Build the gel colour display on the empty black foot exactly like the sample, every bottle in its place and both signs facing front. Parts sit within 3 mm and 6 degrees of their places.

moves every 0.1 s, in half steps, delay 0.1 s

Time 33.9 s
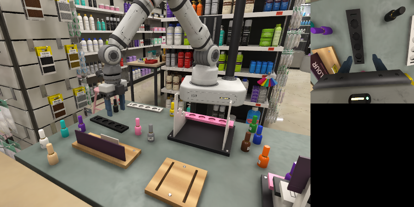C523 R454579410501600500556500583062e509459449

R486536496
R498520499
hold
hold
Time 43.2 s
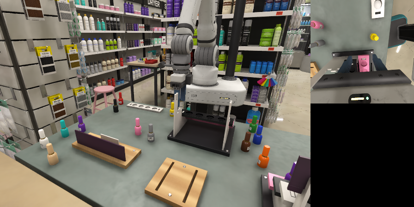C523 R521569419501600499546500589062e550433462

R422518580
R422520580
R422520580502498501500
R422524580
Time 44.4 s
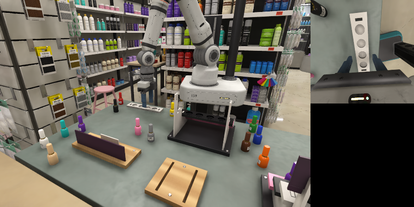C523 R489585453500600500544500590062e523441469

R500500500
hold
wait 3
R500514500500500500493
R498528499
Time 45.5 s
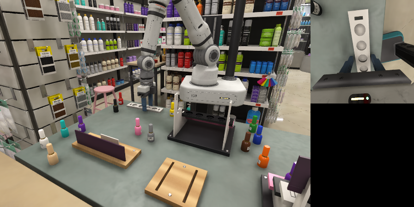C523 R488591453500600500544500590055e518445467

hold
R500500500500500500460
R500500500500500500460
R500500500500500500460
R500500500500500500460
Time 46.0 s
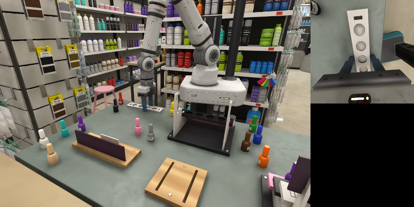C523 R488591453500600500544500590045e518445467

R501500498500500500490
R500500500500500500490
R500500500500500500490
hold
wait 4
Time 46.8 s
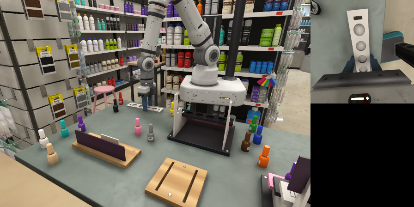C523 R488591453500600500544500590044e518445467

R501476498
R506450493
R518426478
R532418459
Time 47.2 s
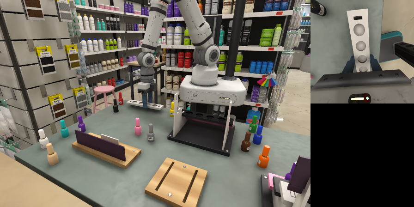C523 R490583451500600500544500590044e526440469

R542418443
R548426436
R554434432
R557440426
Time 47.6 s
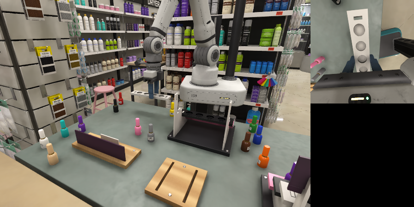C523 R500567438500600500544500590044e544432471

R558444423500502500500
R558446423
R558446425
R558446423499502498500
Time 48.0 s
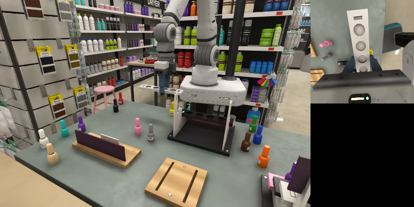C523 R512555422499600501545500589044e554430472

R558446423
R558448423
R558446423
R559446421498502499500
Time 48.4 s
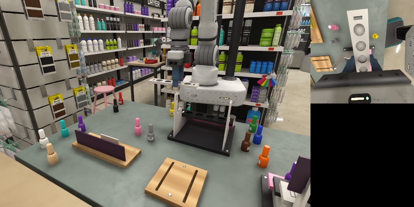C523 R524544406500600500546500589044e560429472

R561450421
R561456419
R562472417
R562496417
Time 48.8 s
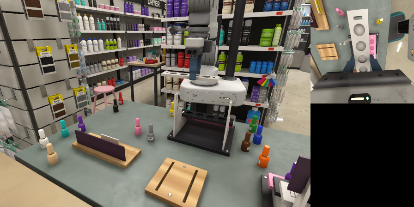C523 R537535390499600500547501588044e562430467

R551538433500502500500
R535574454
R517598476
R505602491
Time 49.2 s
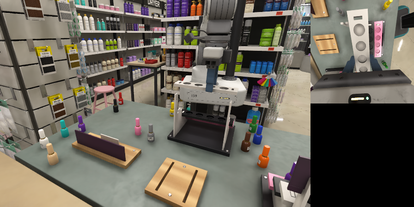C523 R545547379499600500547500588044e562434453

R500586500
R499560502
R500536500
R500520500
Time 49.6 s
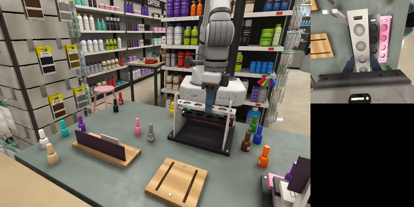C523 R545561379500600500547500588044e560438445

R499510502
hold
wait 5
R498502499
R495504496
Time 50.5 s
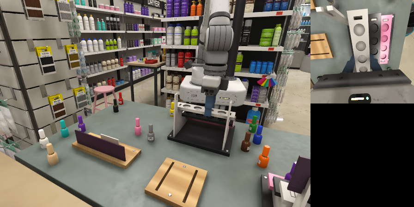C523 R545563379500600500547500588044e560439444

R495506496
R496506499
R500506500
R500508500
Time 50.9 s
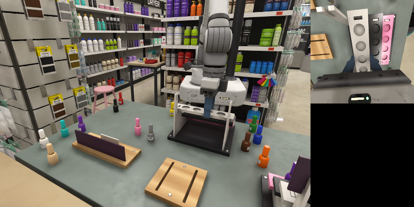C523 R544564379500600500547500588044e559440443

R500508500
R500506500
R500506500
R500506500
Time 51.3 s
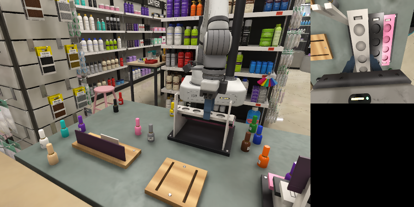C523 R544566379500600500547500588044e559440442

R500506500
hold
hold
R500500500500500500500
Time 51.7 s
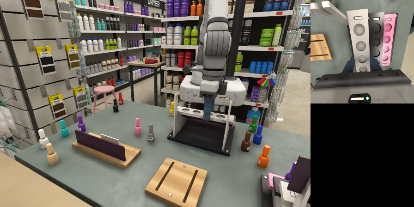C523 R544566379500600500547500588044e559440442

hold
hold
hold
R500500500500500500510
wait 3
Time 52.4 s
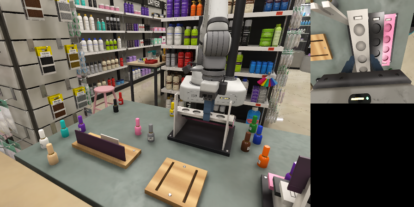C523 R544566378500600500547500588054e559440442

hold
R498486501
R493464502500498500540
R467456508500486500540
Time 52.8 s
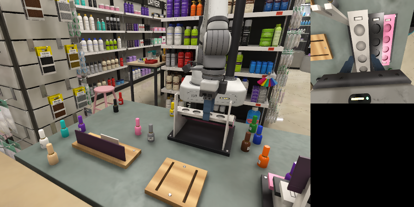C523 R543563379500600500547500588063e559439444

R430462514500470500533
R402482519500456500500
R395502521500444500500
R395516521500438500500
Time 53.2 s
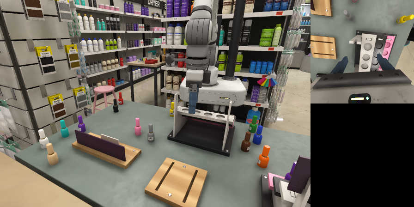C523 R526559382500600499519500598096e552438448

R392522516500436500500
R392524510499436502500
R391524504501438502500
R391524495501438502500
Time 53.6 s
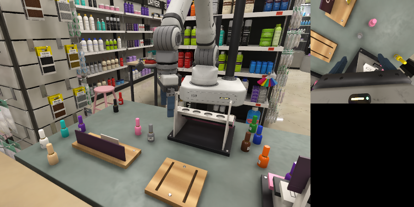C523 R503563385501600500474500597096e541443444

R392524487500436500500
R394524479500436500500
R395522474499436502500
R397524468499438502500
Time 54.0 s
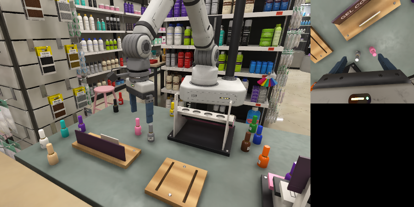C523 R481568381501600500434500575096e527453439

R397526466499442502500
R409530469500454500500
R424534475500472500500
R450532484499486502500
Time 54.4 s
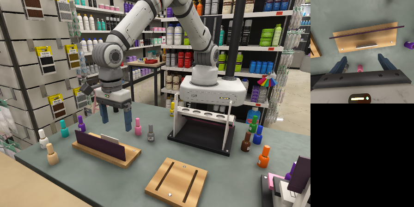C523 R462575375501600501413501549096e515467433

R479528492
R497516497
hold
hold
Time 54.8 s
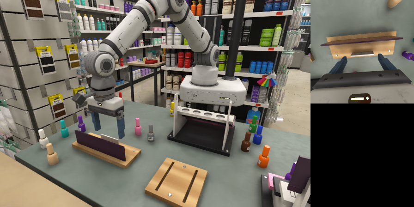C523 R459579374500600500412500547096e513470431

hold
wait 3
R499520502500500500494
R499538502
R500542500
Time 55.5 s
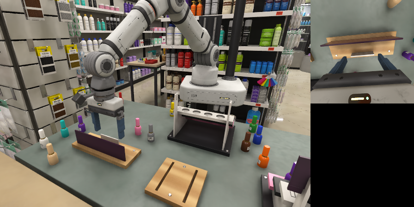C523 R459581374500600500412500547093e512472430

R500530500
R502516501
hold
hold
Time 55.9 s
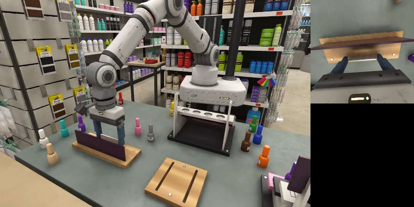C523 R459587374500600500412500547090e511474429

R500500500500500500460
R500500500500500500460
R500500500500500500460
R500498500500500500460
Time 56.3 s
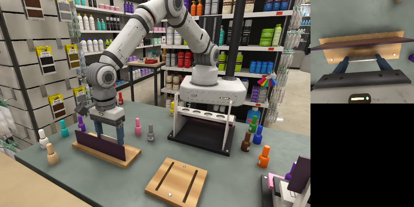C523 R459587374500600500412500547079e511474429

R500498500500500500490
R500498500498500499490
R500500500498500499490
R500500500500500500500
hold
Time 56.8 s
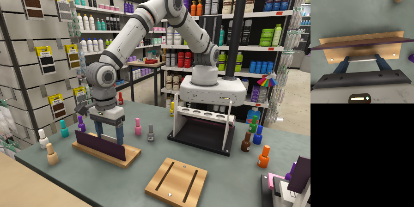C523 R459587374500600500412500547079e511474429

hold
hold
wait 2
R501474502
R505446505
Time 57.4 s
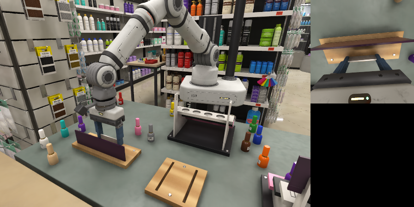C523 R459586374500600500412500547079e512473430

R519422520
R539418538
R559432558
R572454571
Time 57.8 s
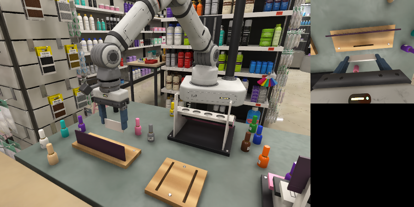C523 R466570381500600500412500547079e520459438

R580474580
R582486580
R585492577
R588494574
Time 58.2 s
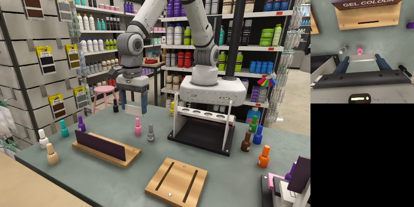C523 R483566397500600500412500547079e531445448

R594496567
R600496558
R606494545
R609494534
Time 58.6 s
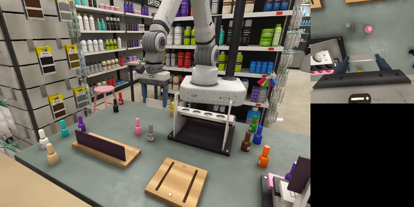C523 R504565409499600500412500547079e543437457

R612494522
R613496512
R613496502
R613498497
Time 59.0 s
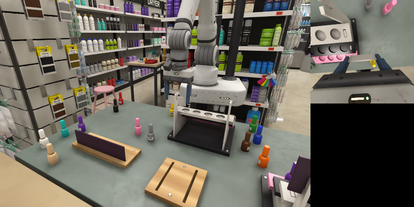C523 R527564412499600500412499547079e555432463

R613508496
R609522495
R595548493
R574570493
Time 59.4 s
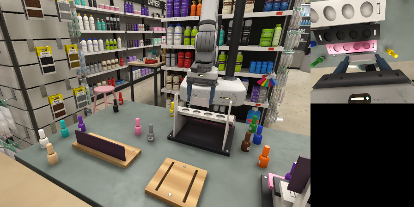C523 R549569412499600500412499547079e562432460

R545572496
R521560498
R506540500
R501524498
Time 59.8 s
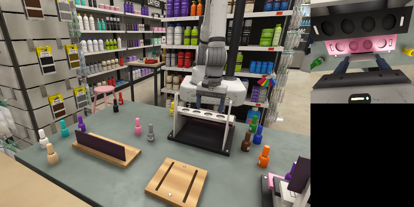C523 R556582411500600500412500547079e562437447

R500510500
hold
R500500500
hold
hold
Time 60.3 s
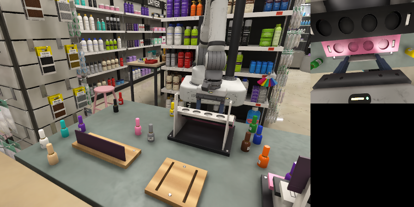C523 R556583411500600500412500547079e562438446

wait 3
R500502500500502500500
R500506500
R500508500
R500508500
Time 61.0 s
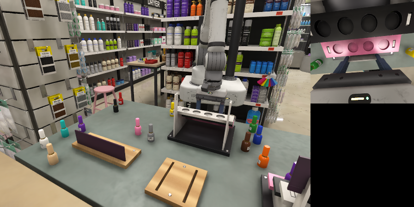C523 R556584411500600500412500548079e562439445

R500508500
R500508500
R500508500
R500508500
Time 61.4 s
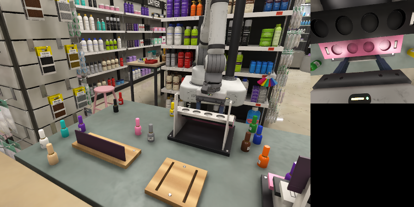C523 R556586411500600500412500548079e561440443

R500508500
R500506500
hold
hold
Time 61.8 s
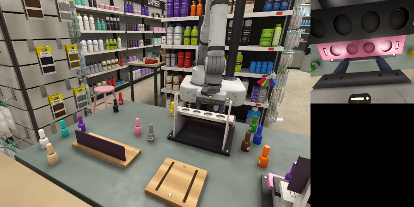C523 R556587411500600500412500548079e561440441

R500500500500500500511
hold
hold
hold
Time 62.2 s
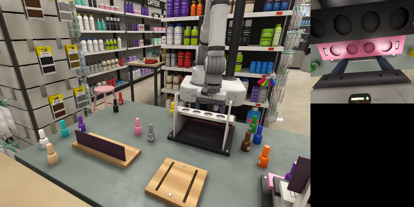C523 R556587411500600500412500548090e561440441

R500488500
R500464500
R501434498500506500460
R505410491500518500460
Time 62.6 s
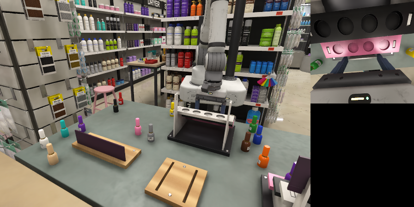C523 R556580411500600500413500549090e563436449

R511404474500534500460
R519412451500550500460
R526436426500560500460
R533462409500562500500
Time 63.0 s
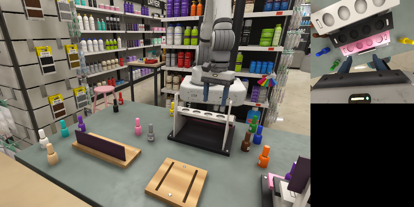C523 R559562401500600500433500575054e567431461

R539488401500562500500
R540504397501562498500
R540516399501564498500
R538522398500564500500
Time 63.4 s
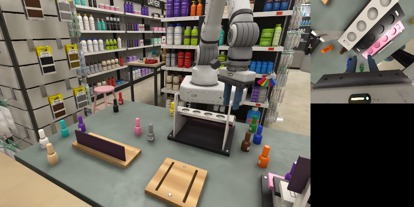C523 R567562380500600500473500596032e569437446

R534532412498552499500
R527542431498534499500
R518542457498518499500
R507534481498508499500
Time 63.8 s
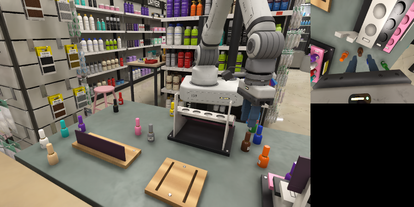C523 R573569365500600500500500600032e572446432

R501520496
hold
hold
hold
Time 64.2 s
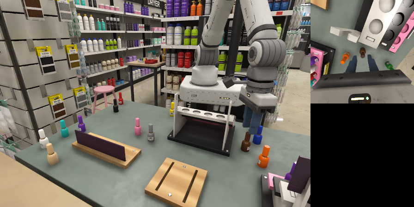C523 R573572365500600500501500600032e572447431

hold
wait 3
R502522501500500500492
R504542501
R502546501
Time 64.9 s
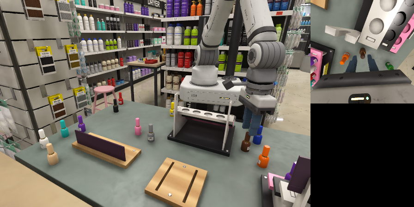C523 R574576365500600500501500600031e572449428

R500534500
R499518502
hold
hold
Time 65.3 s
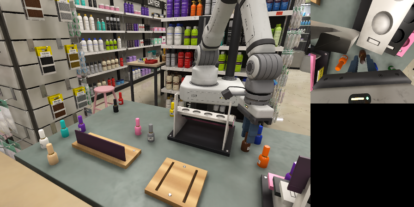C523 R574581365500600500501500600024e572451426

R500498500500500500476
hold
hold
hold
hold
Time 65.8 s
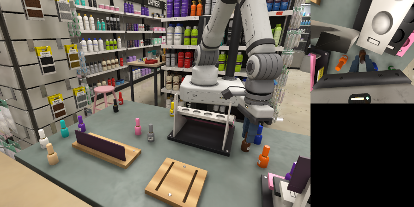C523 R574581365500600500501500600014e572451426

hold
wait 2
R500476500
R500452500500496500500
R499432502500478500500
